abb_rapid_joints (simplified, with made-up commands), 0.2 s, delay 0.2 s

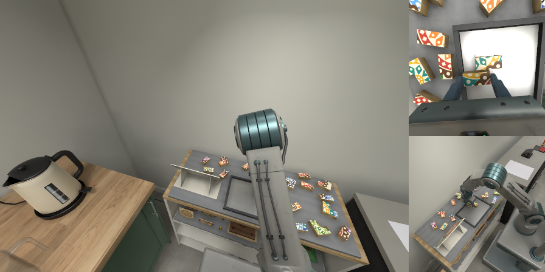R joints -33 41 -31 113 21 34 81, 522 33 861, 0 -15 -99, -100 3 0, 58. Torso joints 532. Base. Camera 6 174 1555, 75 22 -62, 28 -96 0
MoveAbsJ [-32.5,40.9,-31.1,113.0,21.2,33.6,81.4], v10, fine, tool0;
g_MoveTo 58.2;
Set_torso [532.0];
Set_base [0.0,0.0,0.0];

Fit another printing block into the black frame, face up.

MoveAbsJ [-31.8,42.3,-30.3,112.5,21.9,32.5,80.9], v30, fine, tool0;
g_MoveTo 48.3;
Set_base [0.1,0.0,0.0];
